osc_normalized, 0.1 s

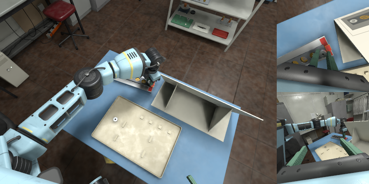R 422 -40 289, 2 100 -7, 100 -2 -4, 110. L 671 412 58, 0 0 -100, -6 -100 0, 24. Base. Camera 364 67 783, 26 39 -88, 84 -54 1

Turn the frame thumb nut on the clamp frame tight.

[0.000, 0.000, 0.000, 0.000, 0.000, 0.000, -1.00, 0.000, 0.000, 0.000, 0.000, 0.000, -0.304, 1.00, 0.000, 0.000, 0.000]
